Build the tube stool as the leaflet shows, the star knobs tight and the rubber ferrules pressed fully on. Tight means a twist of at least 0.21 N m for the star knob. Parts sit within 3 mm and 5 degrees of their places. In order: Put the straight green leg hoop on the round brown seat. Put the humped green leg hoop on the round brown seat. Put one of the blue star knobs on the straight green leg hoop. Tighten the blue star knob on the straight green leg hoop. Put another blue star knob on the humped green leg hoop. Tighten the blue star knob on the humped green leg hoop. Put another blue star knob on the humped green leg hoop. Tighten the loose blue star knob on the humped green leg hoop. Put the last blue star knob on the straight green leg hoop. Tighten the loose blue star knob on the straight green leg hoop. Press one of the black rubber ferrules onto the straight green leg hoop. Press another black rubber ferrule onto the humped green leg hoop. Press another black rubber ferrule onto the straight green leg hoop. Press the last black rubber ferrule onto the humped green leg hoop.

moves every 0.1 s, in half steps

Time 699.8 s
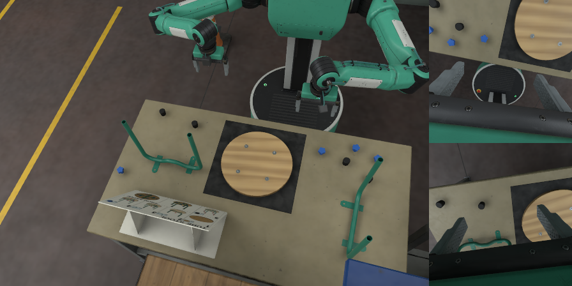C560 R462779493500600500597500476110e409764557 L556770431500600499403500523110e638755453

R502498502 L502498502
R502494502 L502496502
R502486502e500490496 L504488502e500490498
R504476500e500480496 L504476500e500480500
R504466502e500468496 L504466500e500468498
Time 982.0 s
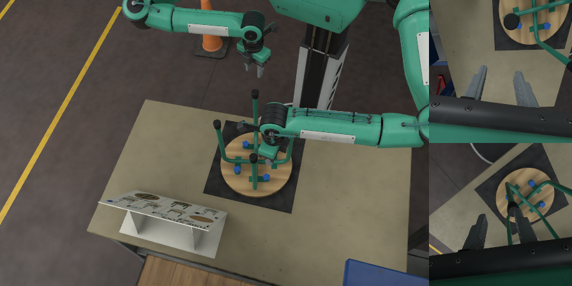C560 R504752466500600500575500434042e415691489 L514750377500600500546500589042e606688363

done
